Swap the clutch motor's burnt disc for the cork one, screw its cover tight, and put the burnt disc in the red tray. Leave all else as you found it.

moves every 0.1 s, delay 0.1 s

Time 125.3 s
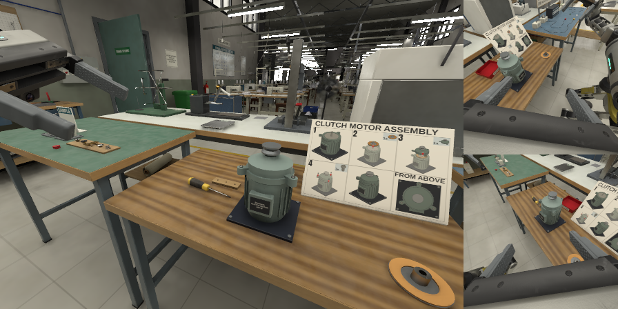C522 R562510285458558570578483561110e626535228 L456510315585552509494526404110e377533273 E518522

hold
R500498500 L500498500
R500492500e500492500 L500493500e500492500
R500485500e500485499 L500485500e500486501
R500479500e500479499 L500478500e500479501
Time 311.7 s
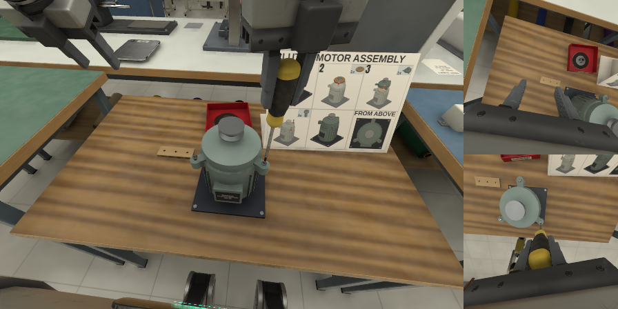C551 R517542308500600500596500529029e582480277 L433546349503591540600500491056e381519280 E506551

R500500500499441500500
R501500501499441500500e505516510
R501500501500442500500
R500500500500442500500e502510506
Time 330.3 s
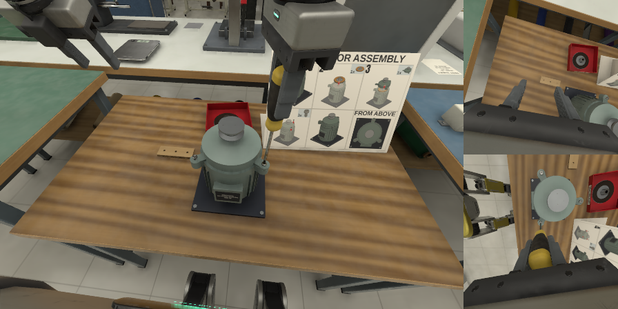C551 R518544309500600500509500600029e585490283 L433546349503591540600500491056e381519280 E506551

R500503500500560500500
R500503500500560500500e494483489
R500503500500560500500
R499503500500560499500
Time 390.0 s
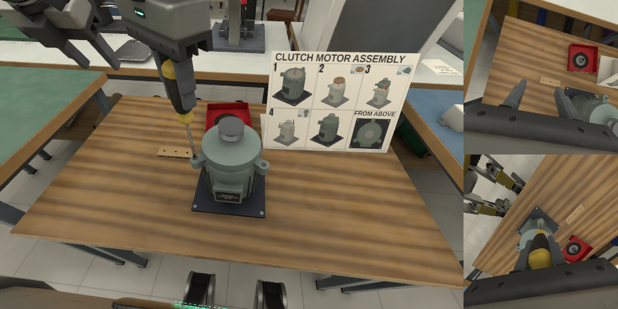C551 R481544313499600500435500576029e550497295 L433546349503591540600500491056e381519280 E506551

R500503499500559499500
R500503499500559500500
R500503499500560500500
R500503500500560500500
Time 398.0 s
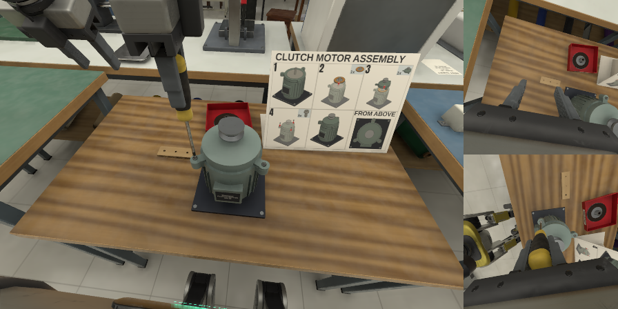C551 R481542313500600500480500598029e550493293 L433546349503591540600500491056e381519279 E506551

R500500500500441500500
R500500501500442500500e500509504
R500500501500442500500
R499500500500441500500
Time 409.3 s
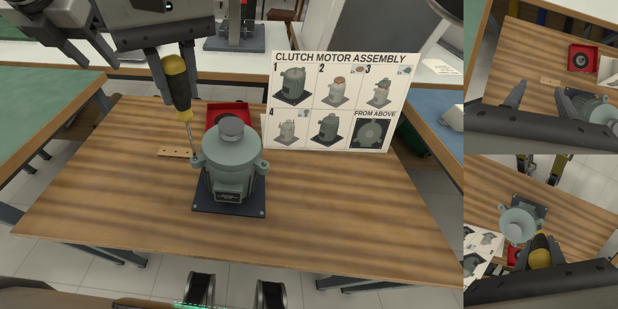C551 R480542313500600500416500446029e549502297 L433546349503591540600500491056e381519280 E506551

R501507499500498500500
hold
hold
hold
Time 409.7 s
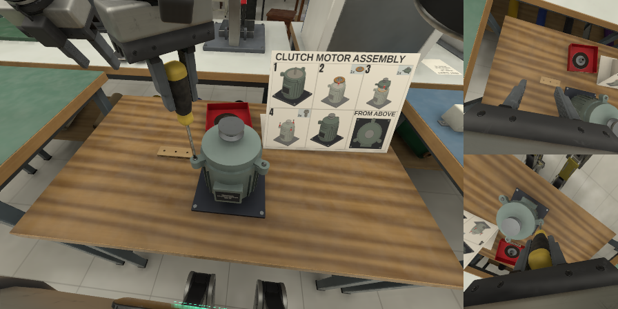C551 R480544313499600500422500437029e550503298 L433546349503591541600500491056e381519280 E506551

R500503501500524499500
R500503501500547499500
R501503500500557500500
R501503500500558500500e501489496
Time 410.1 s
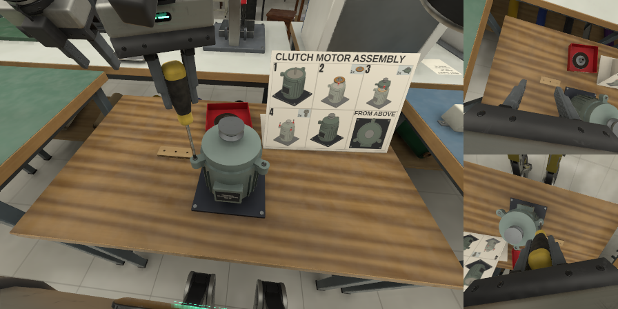C551 R480544313500600500403500475029e550502297 L433546349503591540600500491056e381519280 E506551

R501503500499558500500
R500503500499558499500
R500503500500558499500
R500503499500558499500e500487493
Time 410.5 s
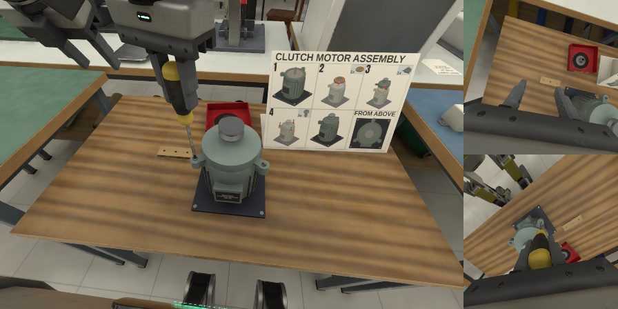C551 R481544313500600500417500556029e550498295 L433546349503591540600500491056e381519280 E506551

R501503500500558500500
R501503500500558500500
R500503500500558500500
R500503500500558499500
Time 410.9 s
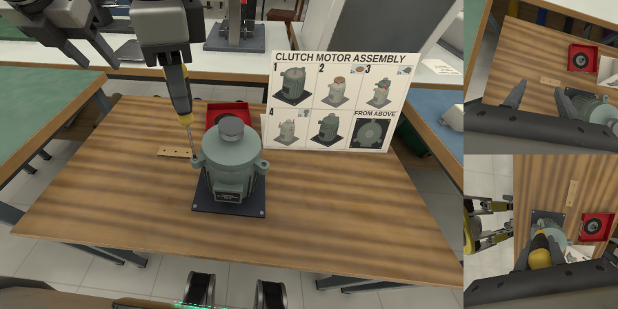C551 R481544313499600500498500600029e550491292 L433546349503591540600500491056e381519280 E506551

R500503499500558499500e496485490
R500503499500558499500
R500503500500558499500
R499503500499558499500
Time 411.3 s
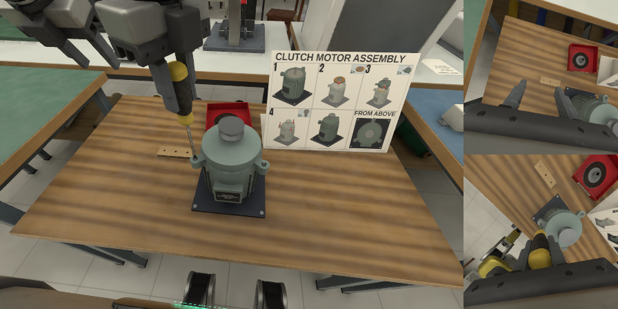C551 R481544313499600500566500575029e549487289 L433546349503591540600500491056e381519280 E506551

R500502500500558500500e493485488
R500502499500558500500
R499502500500558499500
R499503500499558499500
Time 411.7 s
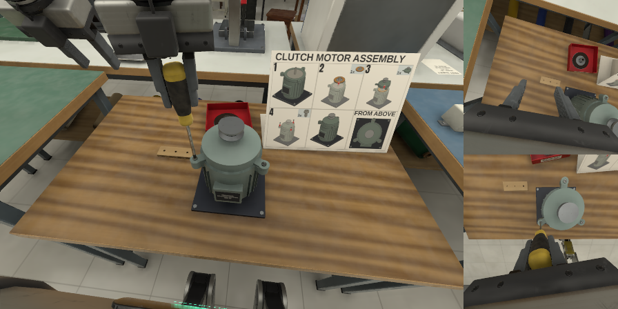C551 R480544313499600500600501500029e547481284 L433546349503591541600500491056e381519280 E506551

R500503500499558500500
R500503500500558500500e488487484
R499503500500558499500
R499503501499555499500
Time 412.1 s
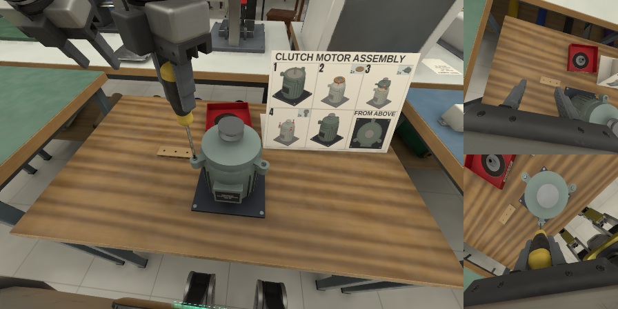C551 R480544313500600500560500420029e541474277 L433546349503591540600500491056e381519280 E506551

R500503501500537500500
R500503500500516500500e499499499
hold
hold
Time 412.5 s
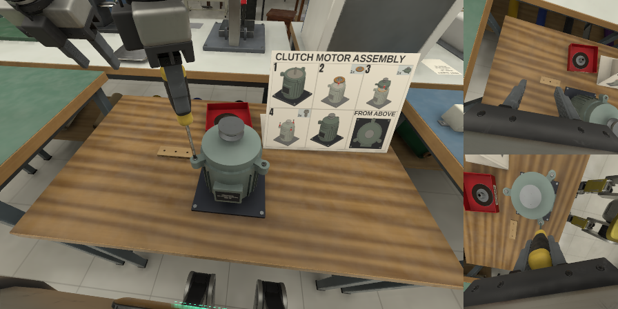C551 R480545313500600500533500406029e540473275 L433546349503591541600500491056e381519280 E506551

R500502500500496500500 L504499500501509497497
R501501500500490500500 L508498499502519494500
R500494500500491500500 L510497497503525492500
R500485501500495501500 L512497496503529491500
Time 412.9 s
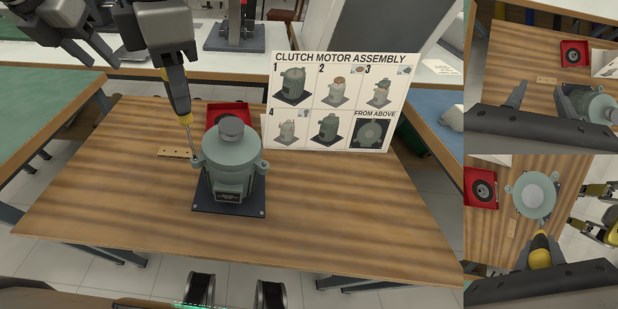C551 R480544313500600500541500409029e540474276 L435545349516590540596495473053e380520278 E506551

R497480504502491505500 L512496496503530491500
R493482508505485511500 L512495495503530491500
R490485512507483516500 L512496494503530491500
R489488514509483518500 L512496494503530491500
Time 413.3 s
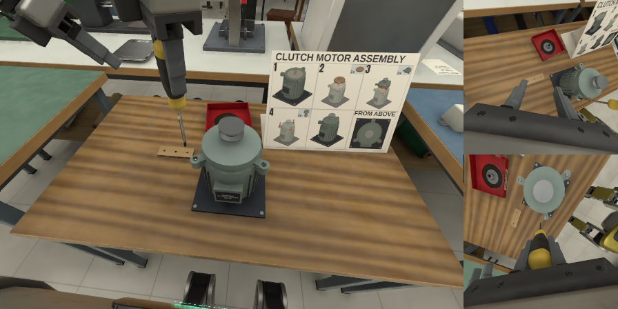C551 R478537315488599504555510417029e545473276 L440543346544584531574485434053e378523274 E506551

R487492516511483520500 L511496494503531491500e503500506
R484497517513483521500 L511495493503531491500
R483503518515484521500 L510495493503530491500
R482509517516484521500 L510496493503530491500
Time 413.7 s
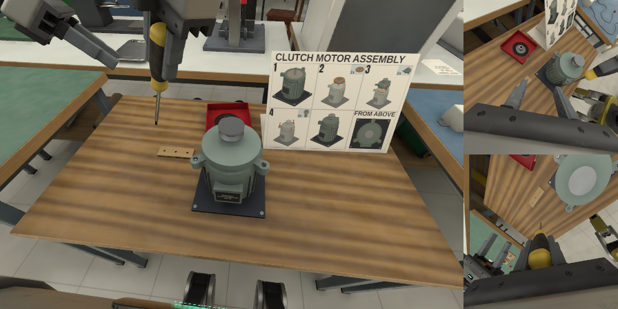C551 R471535323454587516566546440029e560477281 L445541343566575506530481406053e380524278 E506551

R482514517517485519500 L509496493503530491500
R483518517518487517500 L509496492503530491500
R484520514518488514500 L508496492503530491500
R486519511516489511500 L507496493503528491500
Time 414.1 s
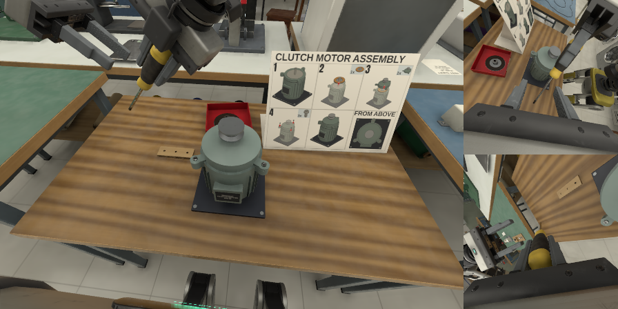C551 R464542330430567524561574470029e566487288 L449539340572566477484484403053e386525288 E506551

R492513506510493506500 L505497494502522493500
L503498496501515496500
L501499497501507498500
hold
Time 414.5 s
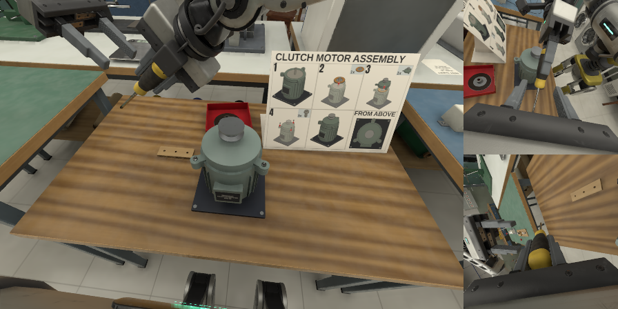C551 R462545332425561525558579481029e566491291 L450538338569561462460488409053e391526293 E506551

L500500500500500500500
hold
L501501500
L506506496
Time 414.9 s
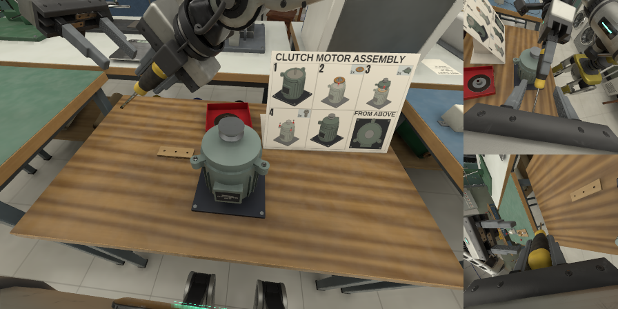C551 R462545332425562525558579480029e566490291 L451538338569561462460489409053e391526293 E506551

L513512492e496501496
L517514490
L516514491500500500500
L513513492
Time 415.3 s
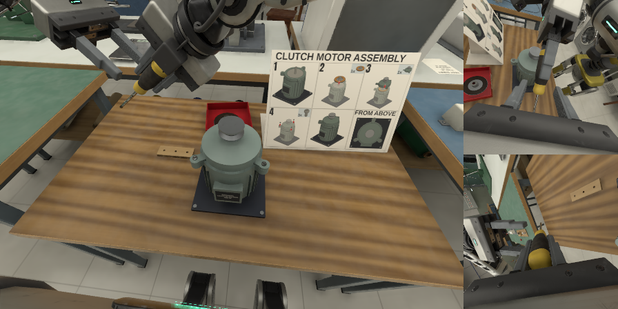C551 R462545332425562525558579480029e566490291 L456543335569561462460489409053e390526292 E506551

L511510494
L508507496
L505505498
L502502499
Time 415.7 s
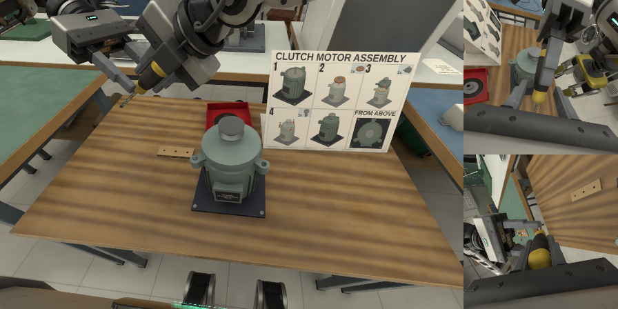C551 R462545332425562525558579480029e566490291 L460547332569561462460488409053e389528291 E506551

hold
L500500500500500500460
L500500500500500500460
L500500500500500500464
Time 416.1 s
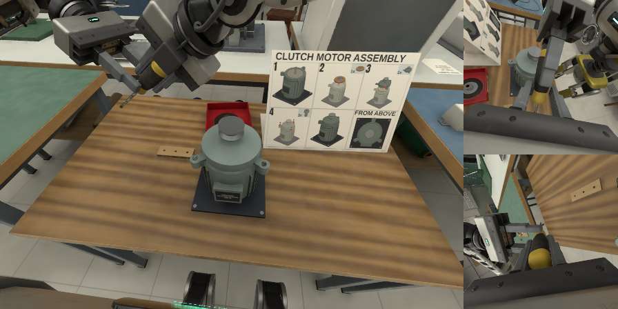C551 R462545332425562525558579480029e566490291 L461547332569561462460488409031e389528291 E506551

hold
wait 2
R500500500500500500525
hold
hold
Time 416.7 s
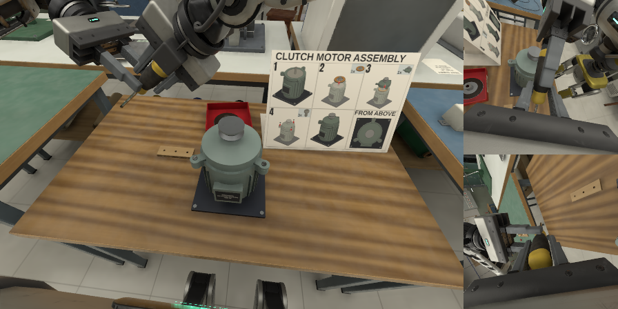C551 R462545332425562525558579480049e566490290 L461547332569561462460488409030e389528291 E506551

hold
R507494498
R518485495
R529476491 L494505502500499501500
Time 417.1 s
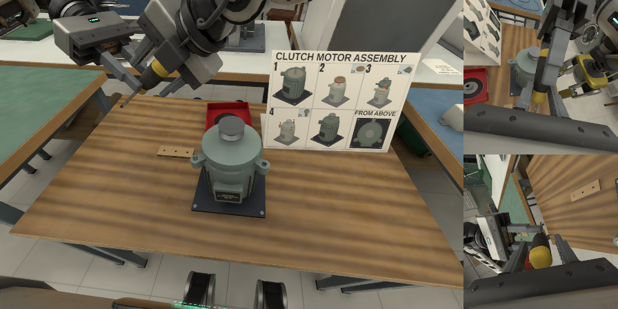C551 R464543331425562525558579480054e568490290 L461547332569561462460488409030e389528291 E506551

R536471488 L482516505499497503500
R538469487 L478522507495488509500
R538469488 L484520505491477517500
R538468487 L491516502490469523500
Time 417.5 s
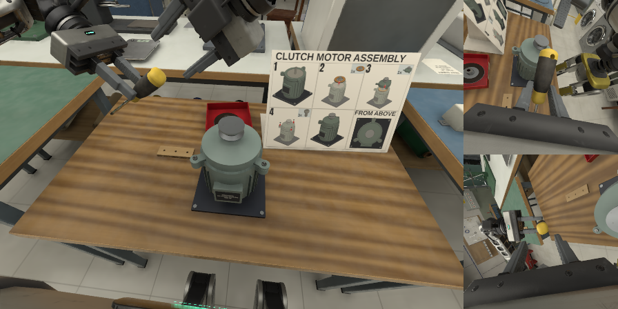C551 R479531326425561526558579481054e583487282 L454554334568566467473480406030e387529289 E506551

R539468487 L493515501489466525500
R534472489 L493514501488466525500
R527479491 L492514500488466524500
R517486495 L491515500489465523500e500490499
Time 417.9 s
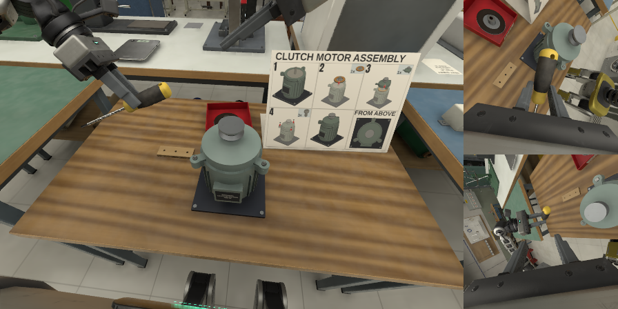C551 R494518321425561526558579481054e597488273 L451560335551584485530465411030e384526284 E506551

R507494498 L490516500491463522500e500490499
L490517501494462520500
L489518501497461518500
L487519502501459515500
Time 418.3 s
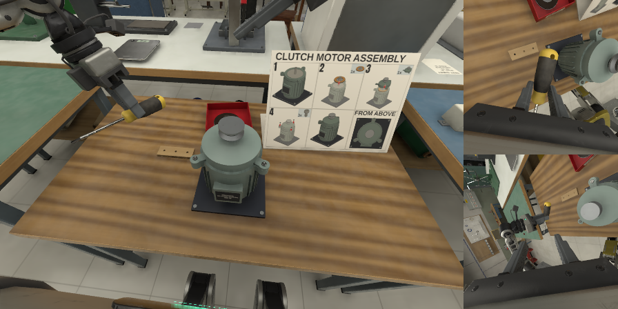C551 R497516320425562525558579480054e601488270 L447568335528596497581475447030e384523284 E506551

L486520503505458513500
L485520503507458513500
L485520502507459513500
L485522502507459511500
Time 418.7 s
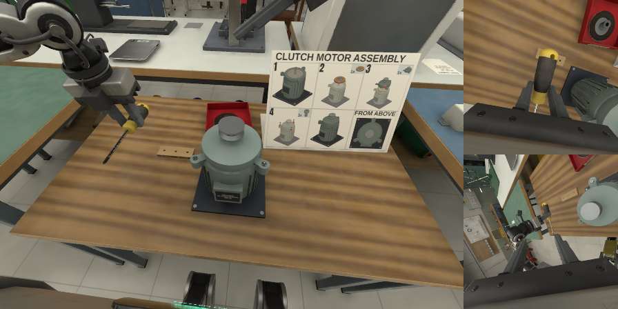C551 R497516320425562525558579480054e601488270 L440577336504599515600495504030e383524282 E506551

L485524501508458510500e507501510
L488530500508458507500
L491536500509457503500
L494544500509458499500
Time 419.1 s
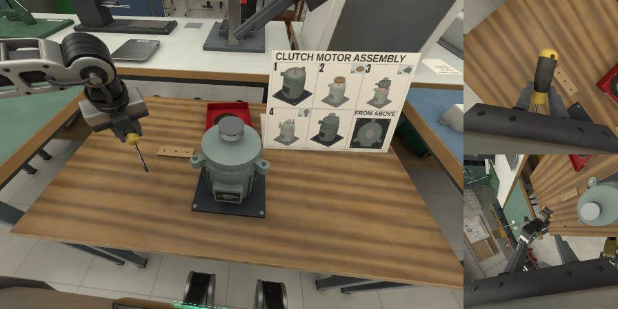C551 R497516320425562525558579480054e601488270 L434591337478595521574502568030e386527287 E506551

L497549500509461496500
L500548499508466494500
L500543499508471494500
L500535500506480495500e504513503
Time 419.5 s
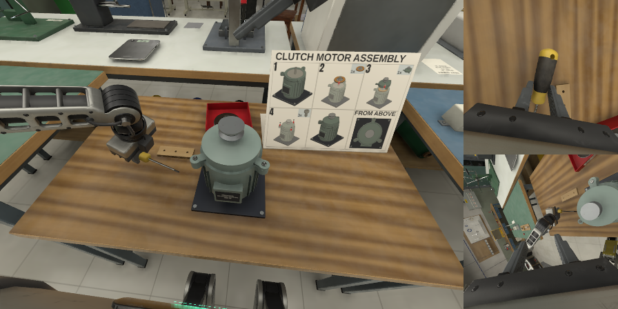C551 R497516320425562525558579480054e601488270 L434611337474595520531488594030e389536291 E506551

L500528500503490497500e505509504
L501519500
L500510500
L500504500
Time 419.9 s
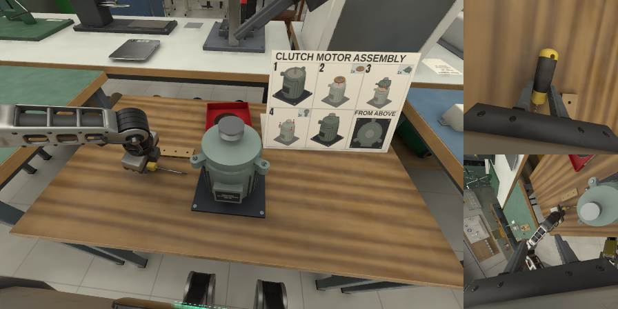C551 R497516320425562525558579480054e601488270 L434620337475595520522485596030e391539292 E506551

hold
L500501499500500500518
hold
hold
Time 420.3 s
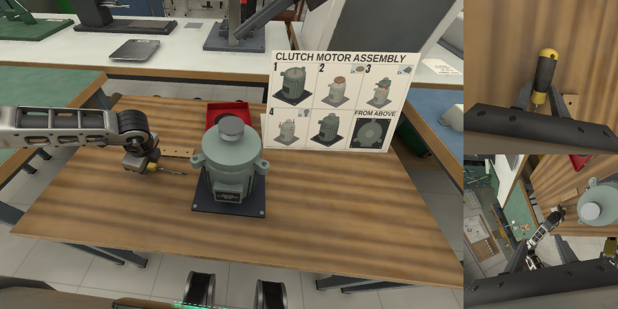C551 R497516320425562525558579480054e601488270 L434620337475595521522485596048e391539292 E506551

hold
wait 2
L504485497
L508469494
L509458493
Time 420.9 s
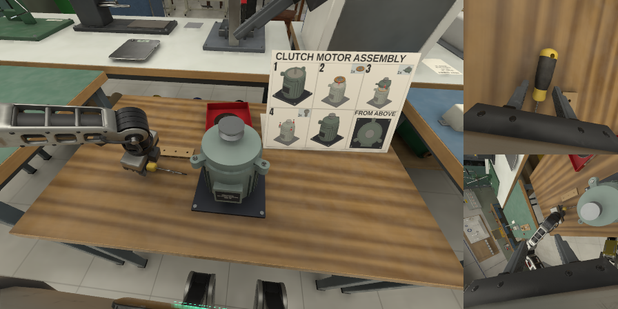C551 R497516320425562525558579480054e601488270 L435616336475595521522485596048e390538292 E506551

L508455494
L505452497e497481498
L502451499e496480498
L501451499e498482497
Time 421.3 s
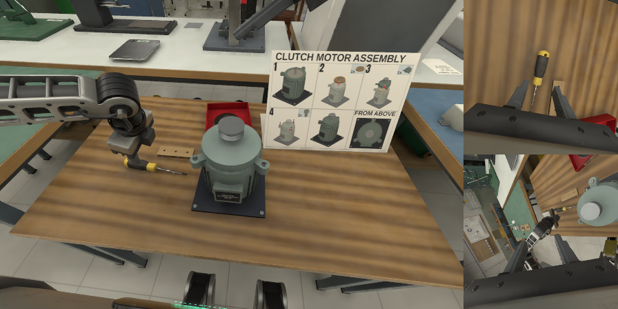C551 R497516320425562525558579480054e601488270 L437594334475595521522484596048e388529290 E506551

L501452499e498483497
L501453500e499483498
L501455500
L500464500
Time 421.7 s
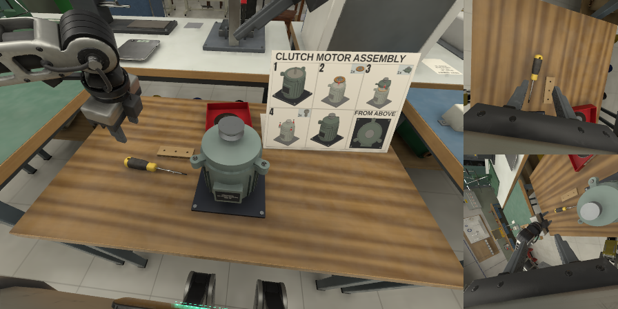C551 R497516320425562525558579480054e601488270 L438575333475595521522484596048e387524289 E506551

L500475500
L500487500
hold
hold
